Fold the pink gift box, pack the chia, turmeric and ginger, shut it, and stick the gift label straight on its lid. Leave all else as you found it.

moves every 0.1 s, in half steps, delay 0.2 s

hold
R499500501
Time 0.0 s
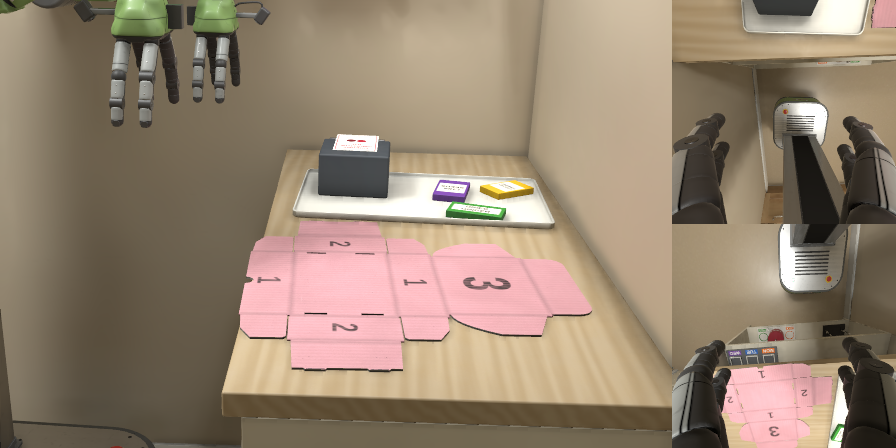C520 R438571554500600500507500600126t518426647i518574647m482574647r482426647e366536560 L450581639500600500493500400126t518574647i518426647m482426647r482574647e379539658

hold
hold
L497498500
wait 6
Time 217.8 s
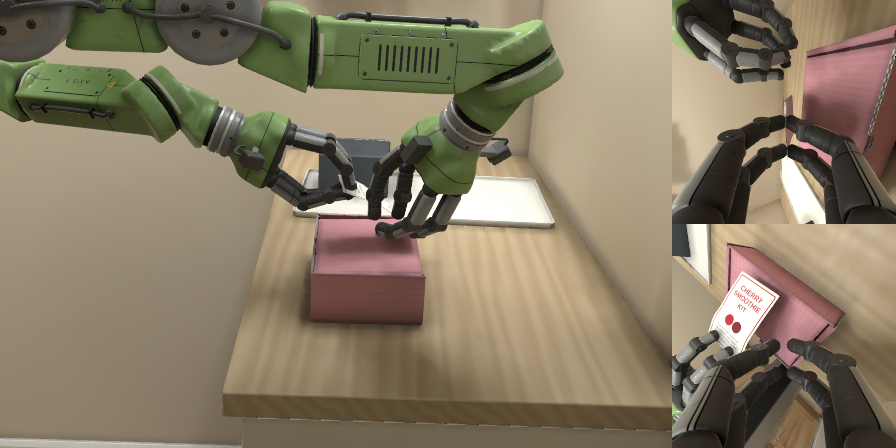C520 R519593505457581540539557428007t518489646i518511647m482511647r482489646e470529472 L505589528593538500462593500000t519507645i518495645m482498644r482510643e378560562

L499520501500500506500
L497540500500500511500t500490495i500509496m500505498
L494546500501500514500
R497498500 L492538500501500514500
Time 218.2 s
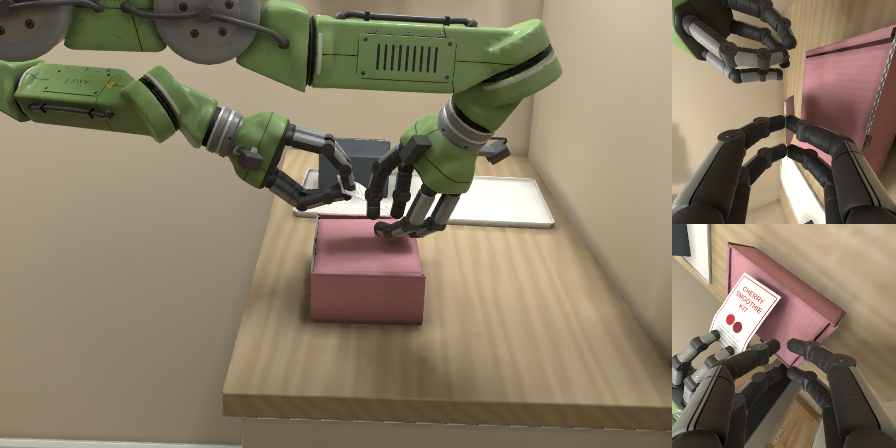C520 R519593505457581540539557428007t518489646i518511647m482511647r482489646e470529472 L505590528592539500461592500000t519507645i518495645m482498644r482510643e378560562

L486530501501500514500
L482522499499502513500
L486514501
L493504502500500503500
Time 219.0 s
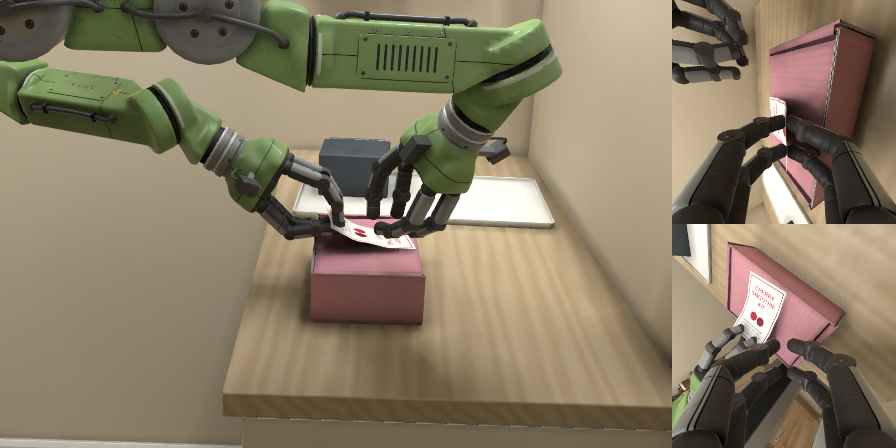C520 R519593505457581540539557428007t518489646i518511647m482511647r482489646e470529472 L502601528586551500449586501000t519507645i518495645m482498644r482510643e379559562

L500500506500516500500
L500498506501516499500
hold
hold
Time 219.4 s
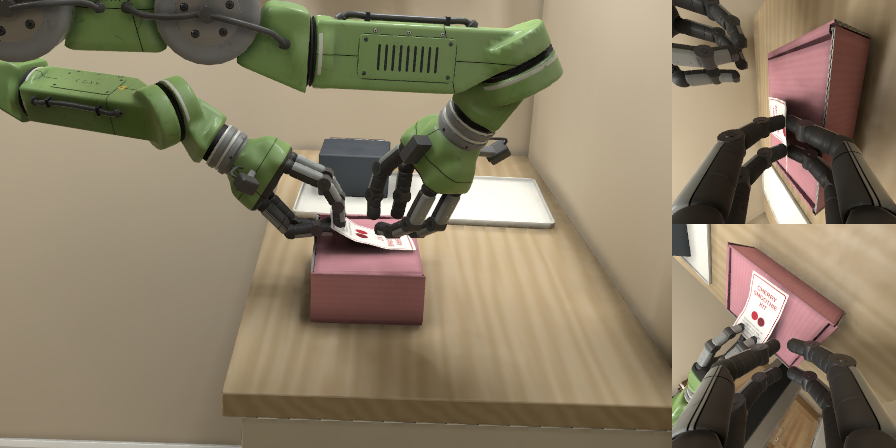C520 R519593505457581540539557428007t518489646i518511647m482511647r482489646e470529472 L502601528585552493448586504000t519507645i518495645m482498644r482510643e378558562

hold
R503510538510496493500
R506524573518494487500
R504532580519494485500
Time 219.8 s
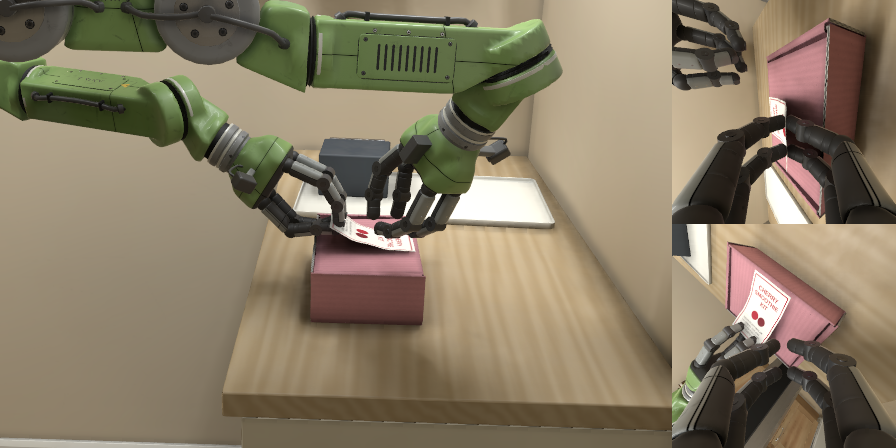C520 R519593505457581540539557428007t518489646i518511647m482511647r482489646e470529472 L503601528585551490449586507000t519507645i518495645m482498644r482510643e378558562

R503534568515496487500
R500534547510498493500 Li500508496
R498536528
R498530511
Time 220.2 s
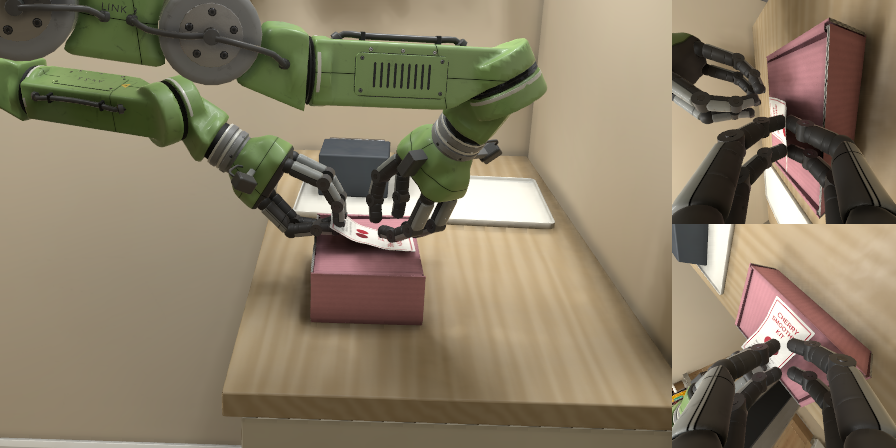C520 R520599520461579547547561436007t518489646i518511647m482511647r482489646e470536476 L503601528585552490449586506000t519507645i518495645m482498644r482510643e378558562

R497524503
R500518500
R496522502m500503501
R493520502i500506502m500505502
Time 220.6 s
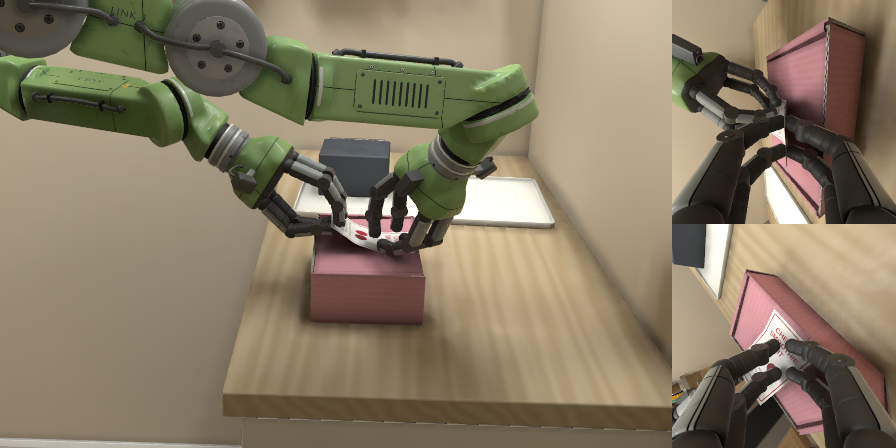C520 R521605524462579549548562438003t518489646i518508645m482509646r482489646e471538477 L503601528585552490449586507000t519506645i518495645m482497644r482510643e378558562

Ri500509503m500508503
Ri500511504m500510504
Ri500513505m500511504
Ri500514505m500513505
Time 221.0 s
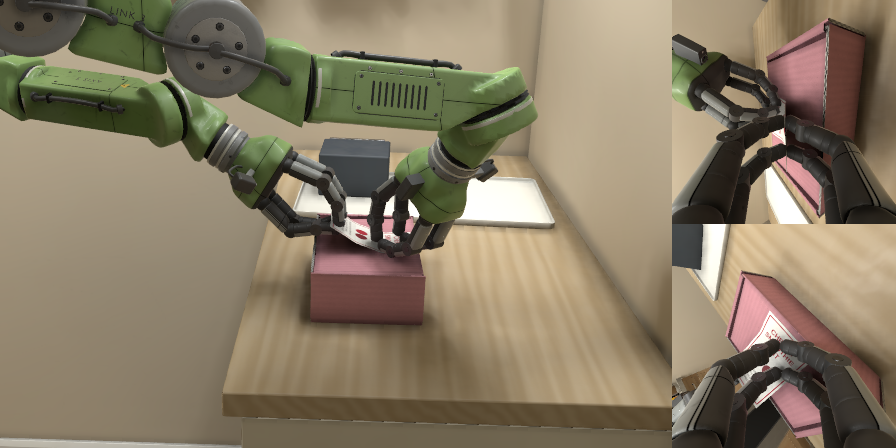C520 R521606523464579549549561437000t518489646i518504644m482504644r482489646e471538477 L502601528585551490449586507000t519506645i518495645m482497644r482510643e378558562

Ri500515505m500514505
Ri500517505m500515505
Ri500518506m500516506
R492514503i500519506m500517506
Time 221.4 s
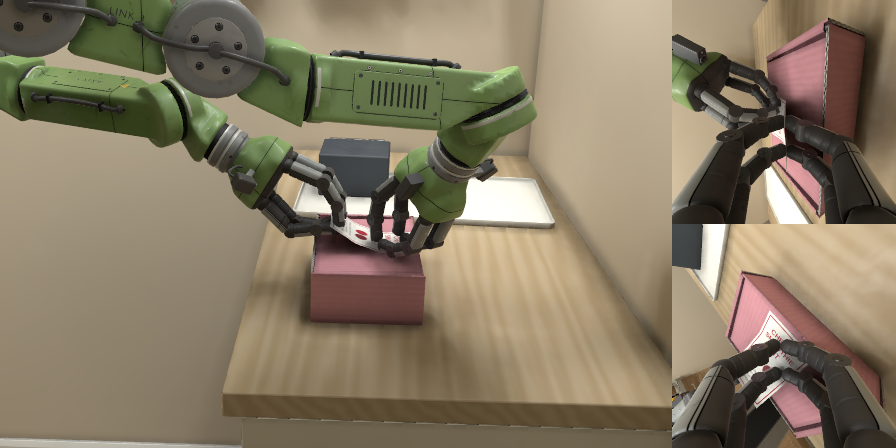C520 R521606523464580548549560437000t518489646i518504644m482505644r482489646e471538477 L502601528585551490449586507000t519506645i518495645m482497644r482510643e378558562

R492500503i500520506m500518506
R495484506500498503500i500520506m500519506
R499482518499492501500i500519505m500517505
R504488531499486499500
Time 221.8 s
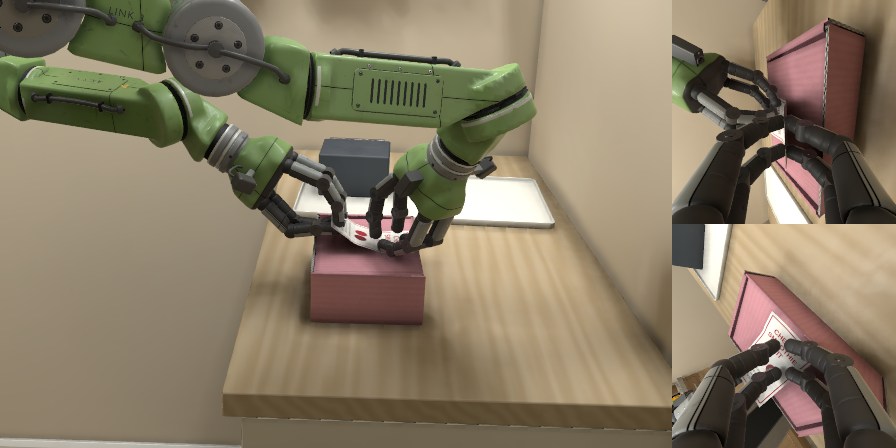C520 R521604524463579549548561437006t518489646i518510647m482510647r482489646e471538477 L502601528585551490449586507000t519506645i518495645m482497644r482509643e378558562

R506496541497482497500i500508502m500506501e531488531 Le500498500
R507500545497480497500i500504501m500501500
R509502546497480497500i500501500m500498499
R507504542497482497500i500499500m500496499
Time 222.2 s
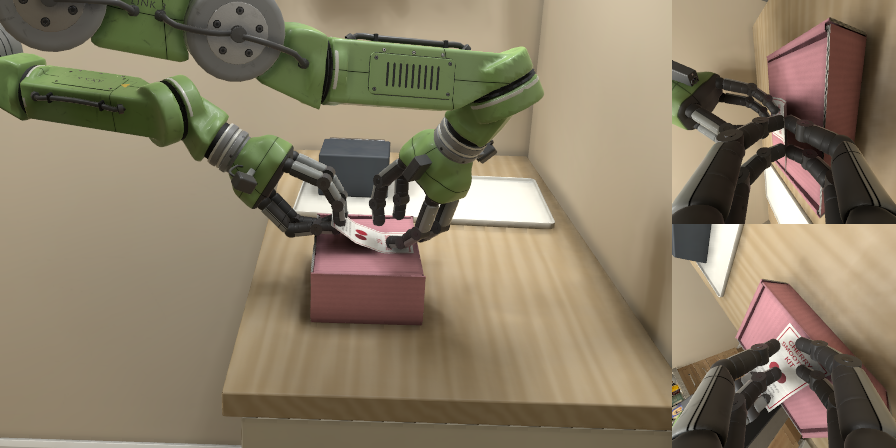C520 R522602530459581543555559441016t518489646i518521650m482522650r482489646e474535481 L503601528585551490449586507000t519506644i518494645m482497644r482509642e378558562

R502510527497488497500i500498499m500495498
R498518511i500497499m500494498
R496524502i500498499m500494498
R494528500i500500501m500496500
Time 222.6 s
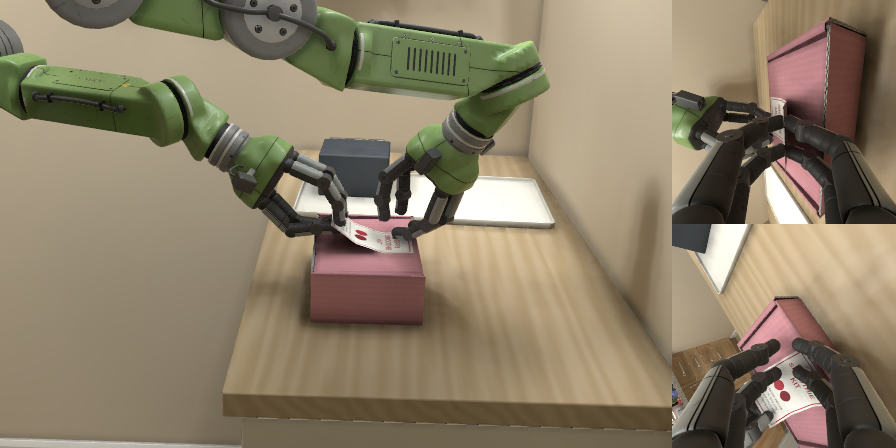C520 R524603537456582537562557446011t518489646i518516648m482516648r482489646e481531489 L503601528585552490449586506000t519506644i518494645m482497644r482509642e378558562

hold
R490518502
Ri500509504m500506502
Ri500511505m500508503
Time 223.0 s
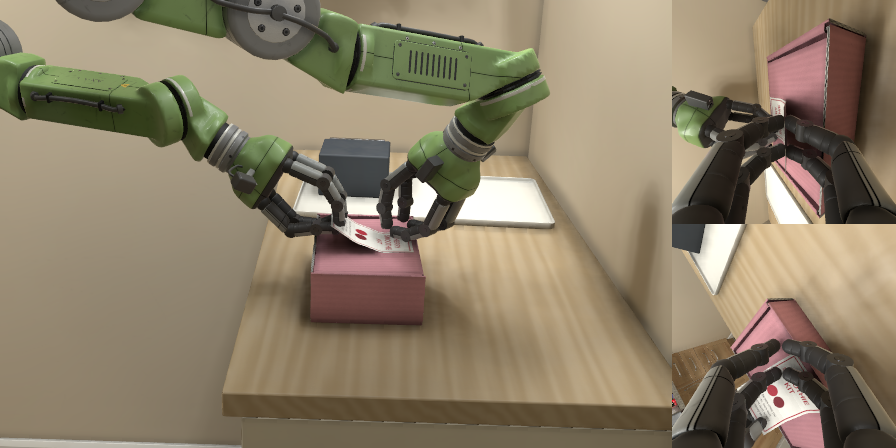C520 R525606537457583537563556446001t518489646i518506644m482505645r482489646e482531489 L502601528585551490449586507000t519506644i518494645m482497644r482509642e378558562

Ri500512505m500510503
Ri500513506m500511504
Ri500514506m500512504
Ri500515506m500513504
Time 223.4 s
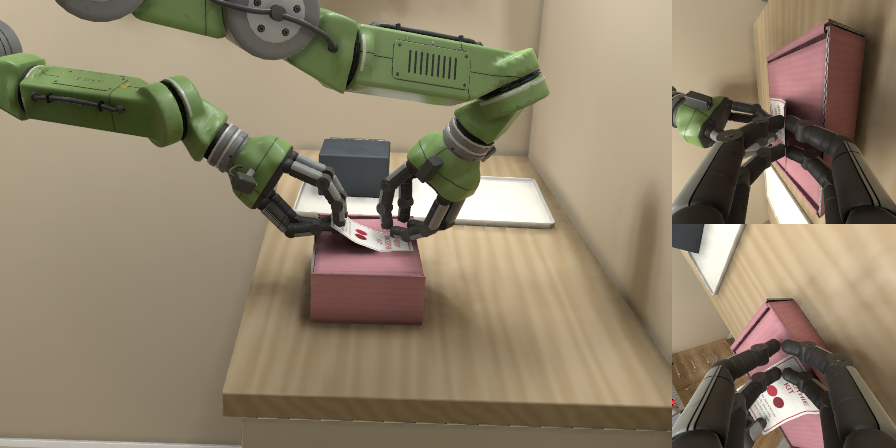C520 R525606537458583537563556446001t518489646i518506644m482505645r482489646e482531489 L502601528585551490449586507000t519506644i518494645m482497644r482509642e378558562

R489512500i500516506m500514504
R489498500i500517507m500515505
R487482496i500518506m500515504
R478482482i500516505m500513504
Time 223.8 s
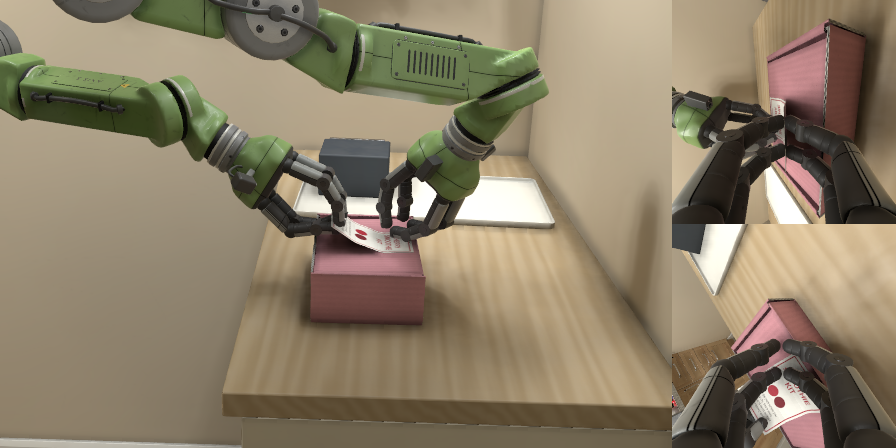C520 R525605537458583537563556446002t518489646i518507645m482507645r482489646e482531489 L502601528585551490449586507000t519506644i518494645m482497644r482509642e378558562

R470490467
R466496460i500506501m500497499
R467502462i500503500m500493498
R479510475i500501500m500492498
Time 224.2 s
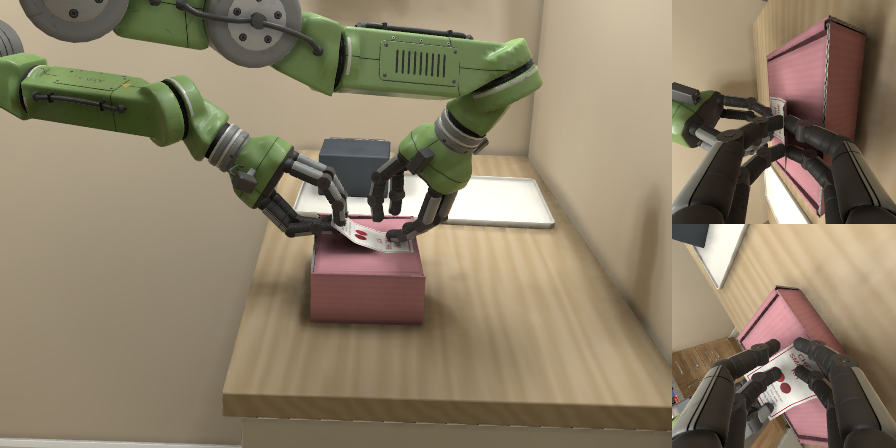C520 R521602534457582537562557446014t518489646i518519650m482521650r482489646e477533487 L503601529585552490449586506000t519506644i518494645m482497645r482509642e378558562

R490520490i500499499m500494498
R496526499i500499500m500496499
R494528500i500501500
R494524500i500505502
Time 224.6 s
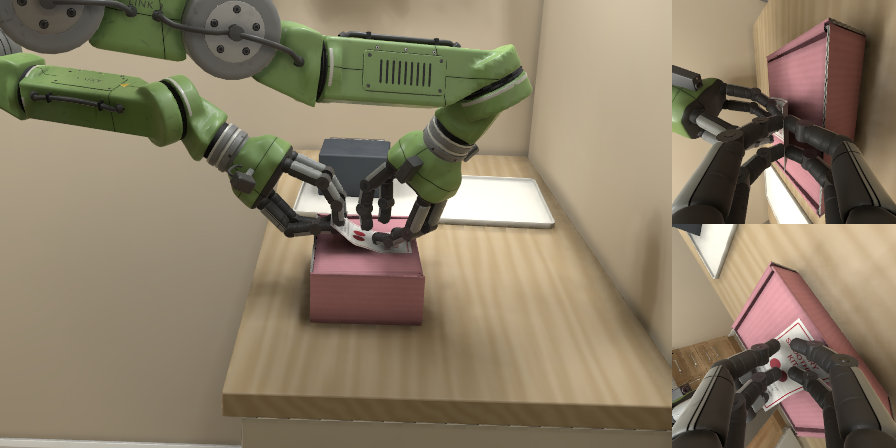C520 R518604530457582537563557447008t518489646i518513647m482511646r482489646e473535484 L502601528585552490449586507000t519506644i518494645m482497645r482509642e378558562

R490518502i500508504m500504502e499516501 Li500510496m500507497e500498500
Ri500511505m500507503
Ri500512505m500508503
Ri500513505m500509504
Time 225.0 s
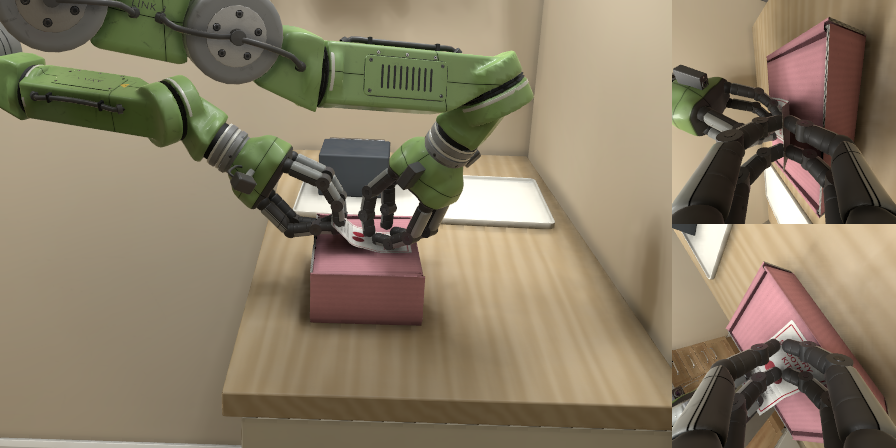C520 R519606529458583537563556446001t518489646i518506645m482505644r482489646e474536484 L502601528585552490449586507000t519506644i518494645m482497645r482509642e378558562

Ri500514505m500511504
Ri500515505m500512504
Ri500516505m500513505
Ri500517505m500514505 L500498500499500499500t500493497i500508497m500506498r500494498
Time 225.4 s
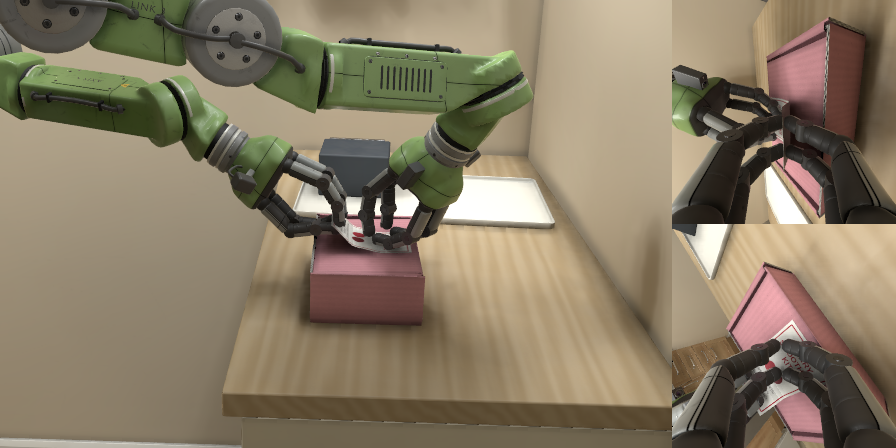C520 R519605529458583537563556446001t518489646i518506645m482505644r482489646e474537484 L502601528585552490449586507000t519506644i518494645m482497645r482509642e378557562

R490516502500498503500i500518506m500515506 L501496501500500494500t500498499i500503499m500502499r500498499
Ri500518506m500516506 L501496501500500489500t500501500i500499500m500499500r500501500
Ri500519506 L503496500499500486500i500499500r500501500
Ri500520506m500517506 L504494501499500486500i500500499r500499500
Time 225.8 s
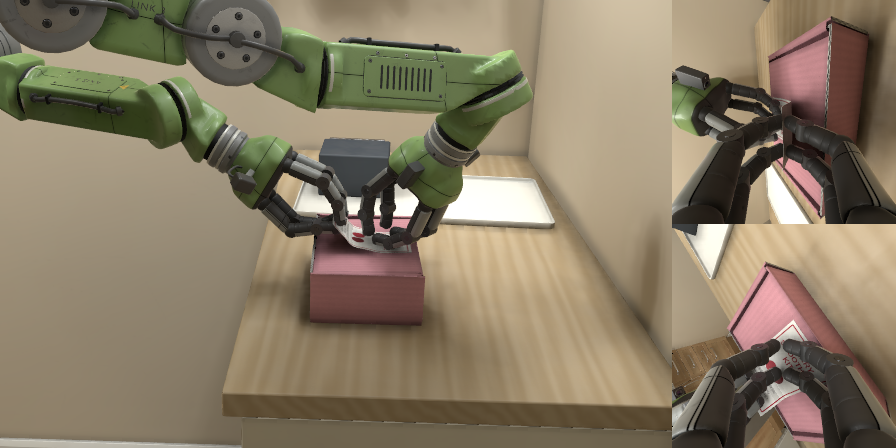C520 R518605530458583537563556447002t518489646i518507645m482506644r482489646e474537484 L503601528586549490451587507000t519507645i518494646m482496645r482510643e378558562

Rm500518506 L504490501499500486500i500500499r500499500
Ri500521506m500519506 L503488500499500483500t500501499i500498500m500498500r500501499
Ri500522506m500520506 L503486500499500483500t500508499i500489500m500487500r500509500
Rm500521507 L503484500499502486500t500504500i500492501m500489501r500506501
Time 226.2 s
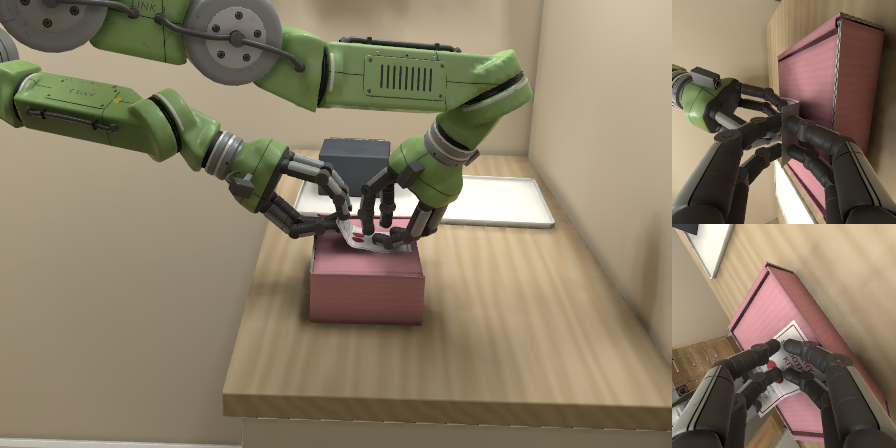C520 R518605530457583537563556447003t518489646i518508645m482507645r482489646e474537484 L503599528591540490460591506002t519510645i518492645m482495645r482512644e376560562

Ri500523506m500522507 L501484499499502486500t500508500i500490501m500488501r500512502
Ri500523506m500522507 L501484499499500486500t500506500m500493501r500511502
Ri500524506m500523506 L501484499t500510499i500490500m500490500r500516501
Rm500523506 L504482498t500505499i500495500m500494500r500510501
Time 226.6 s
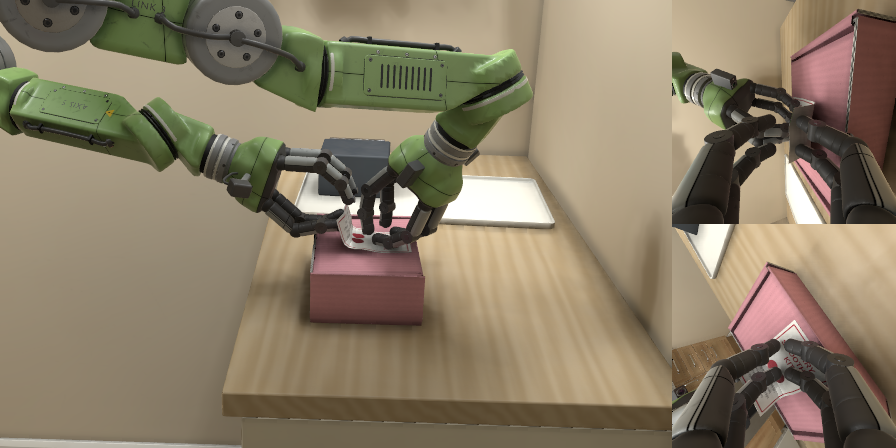C520 R518605530457583537563556447003t518489646i518508646m482508645r482489646e474537484 L504596528595530489470595507025t518523647i518482646m482482646r482523645e375562563

Ri500524506m500524506 L506484500t500507498i500491500m500491500r500510500
Ri500524506 L506484500t500504498i500492500m500492500r500505500
Ri500525506m500524506 L506482500t501508498i500488500m500488500r500508500
Rm500525506 L507482498t501504499i500492500m500492500
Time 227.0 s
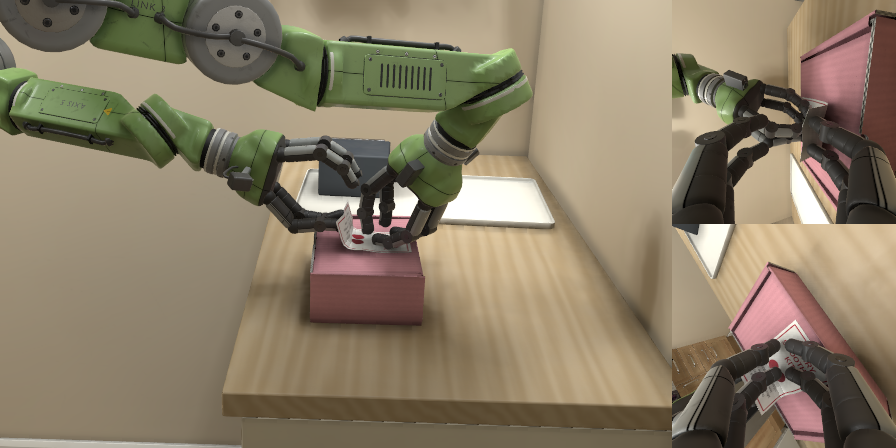C520 R518605530457583537563556447004t518489646i518509646m482508646r482489646e474536484 L505593528595528490473596507048t518537646i518473647m482473646r482537646e375563563

Ri500525506 L507482498t501507499i500489500m500489500r500510500
Ri500526506m500526506 L504484498t500503500i500493500r500508500
L504482498t500506500i500489500m500489500r500512500
Rm500527506 L507482498t500507501i500487500m500487500r500512500
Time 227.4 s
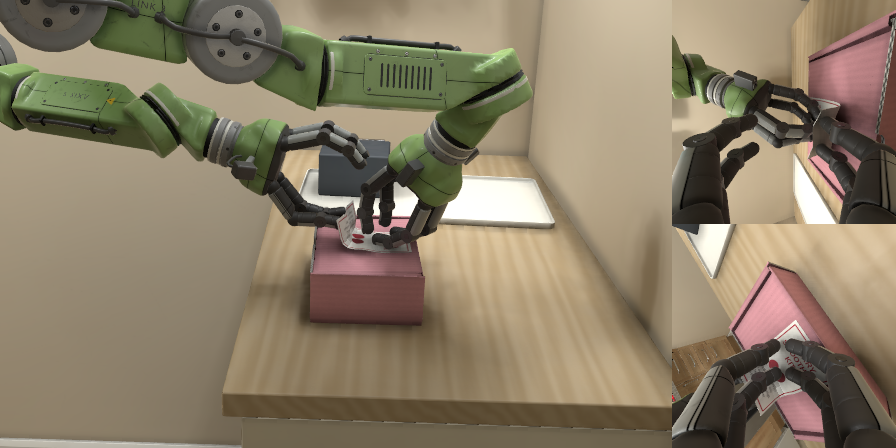C520 R518605530457583537563557447004t518489646i518509646m482509646r482489646e474536484 L506589528595528490473596507072t519549645i518461647m482461646r482549646e376562563

Ri500526506 L506490500500500500500t500511501i500484500m500484500r500514500
Lt500510501i500482500m500483500r500514500
Lt500515501i500482500m500482500r500511500
Ri500526506 Lt500512501i500484500m500484500
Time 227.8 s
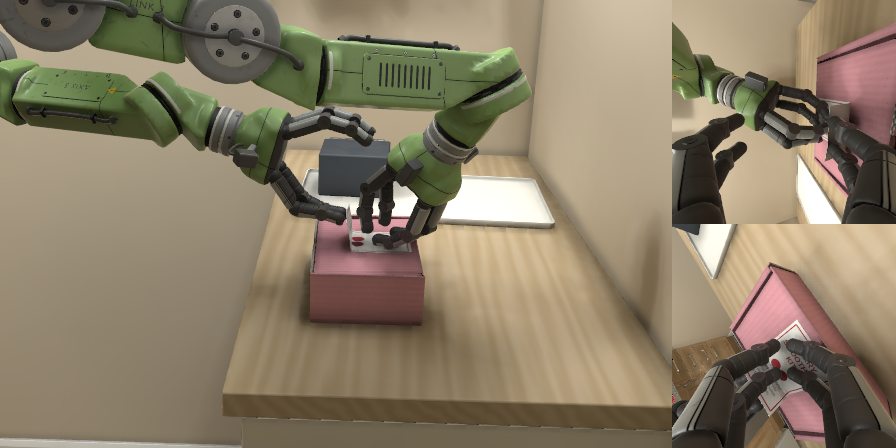C520 R518605530458583537563556447006t518489646i518510646m482511646r482489646e474536484 L506586527596527489473596506097t519558646i518445647m482445647r482565647e376561563

hold
Rm500526506 Lt500505500
L504504501t500503500
L509504503
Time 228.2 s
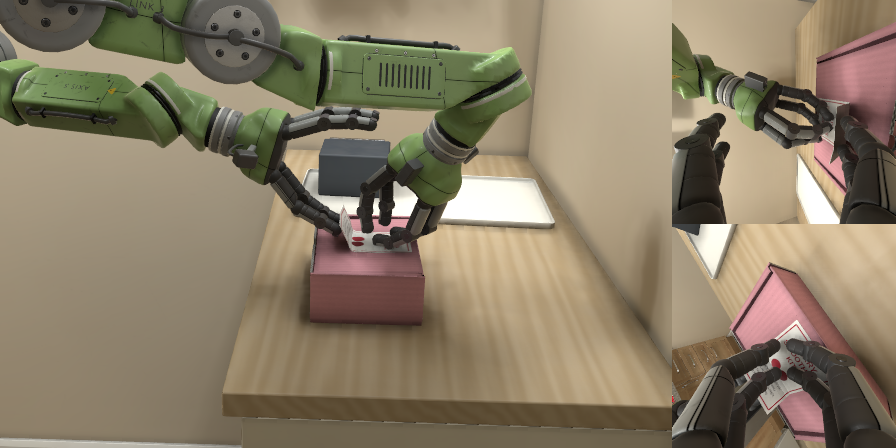C520 R518605530458583537563556447006t518489646i518511646m482511646r482489646e474536484 L506586527596527489473596506126t519572647i518426647m482426647r482574646e376561563

hold
hold
hold
L494502500
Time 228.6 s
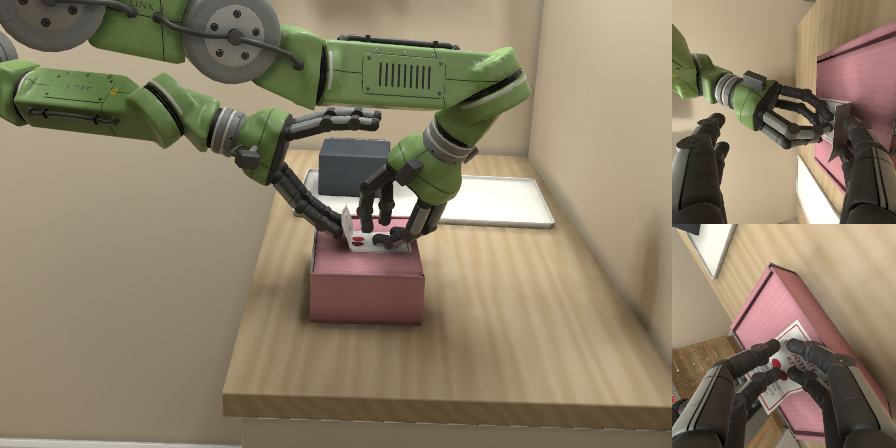C520 R518605530458583537563556447006t518489646i518511647m482511647r482489646e474536484 L507586527596527489473596506126t519574647i518426647m482426647r482574647e377561562

L486502501
L483502501
L483502501
L483500501
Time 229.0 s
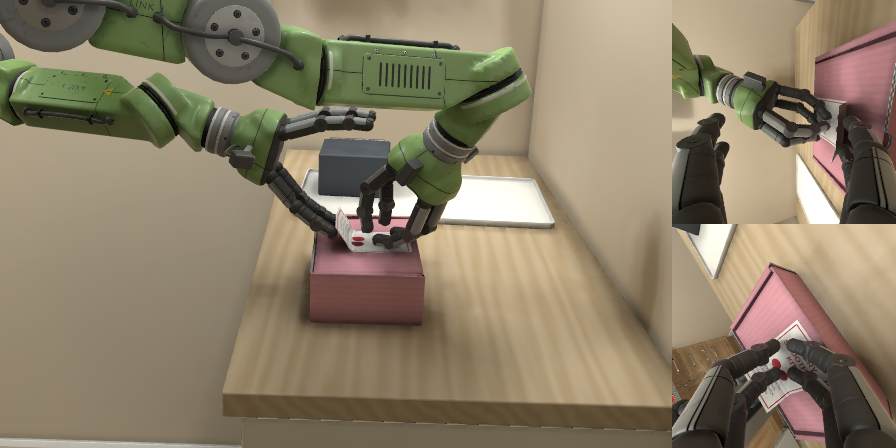C520 R518605530458583537563556447006t518489646i518511647m482511647r482489646e474536484 L505586527596527489473596506126t519574647i518426647m482426647r482574647e375561563

L485500502
L492502500
hold
hold
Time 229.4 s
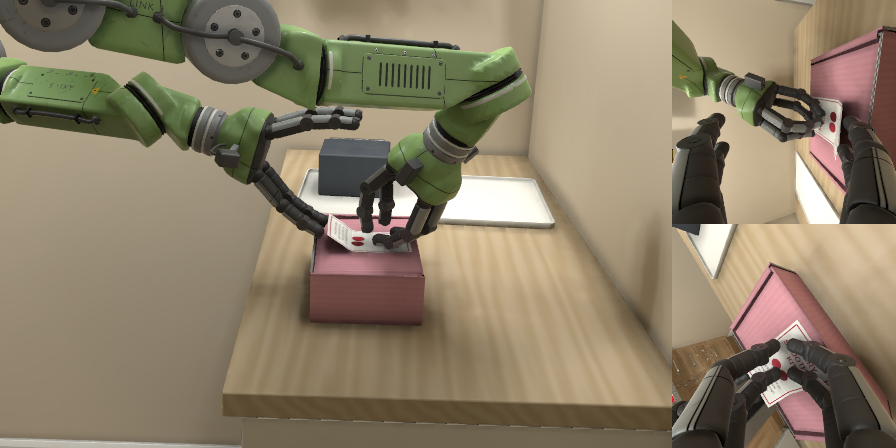C520 R518605530458583537563556447006t518489646i518511647m482511647r482489646e474536484 L501586528596527489473596506126t519574647i518426647m482426647r482574647e372560565

hold
R493510496 L499486516499496513500
R494496495499502504500 L493468529497494527500
R494490492497510503500 L493464534497494533500
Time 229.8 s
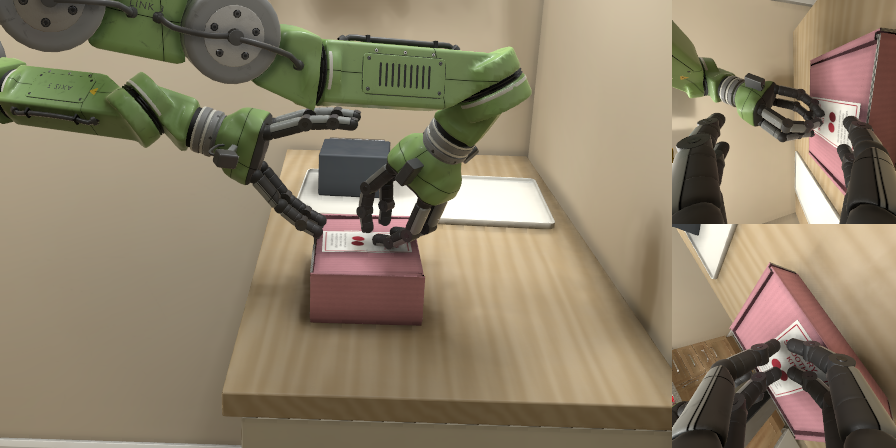C520 R518604530458583537563556447006t518489646i518511647m482511647r482489646e474536484 L500586528595528490472596506126t519574647i518426647m482426647r482574647e371560565

R494492489497518500500i500520503m500519503 L496470537500494533500
R491498486497526497500i500514502m500512501 L499474540501494534500
R488504486496532499500i500508501m500507500 L497476541501494534500
R487506488496536499500i500504501m500502500 L499476543501494534500
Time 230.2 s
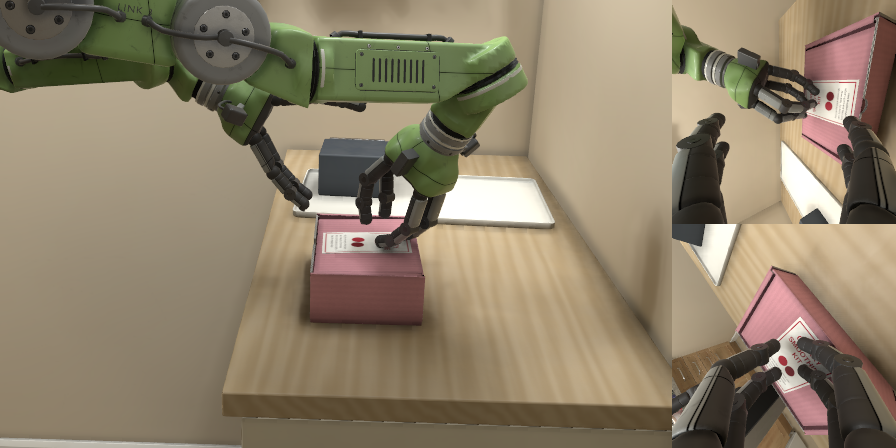C520 R518602530461583540558556441019t518489646i518524651m482525651r482489646e471536482 L499580536587549493451587503126t519574647i518426647m482426647r482574647e371553564

R485506489496536499500i500501500m500498500 L499478545501494534500
R487506491494536497500i500499500m500495500 L500478547503494532500
R488504492494536497500i500497499m500493499 L500480544504494531500
R490504493496534499500i500496499m500492498 L500486527502494521500
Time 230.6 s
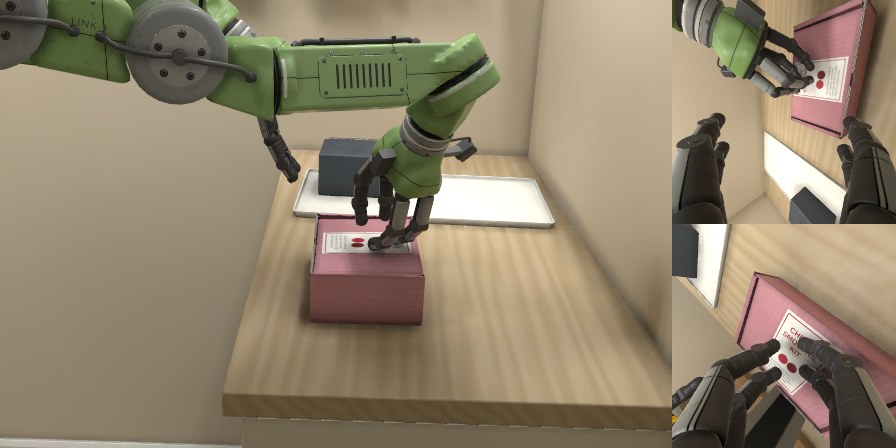C520 R516602528473585546543553427018t518489646i518523650m482525650r482489646e461540478 L499576545573568497432573502126t519574647i518426647m482426647r482574647e377548561

R491506495496528499500i500495499m500491497
R493512496499516499500i500494499m500492497
R496518499i500494498 L497500500
R499524499500502500500i500496499
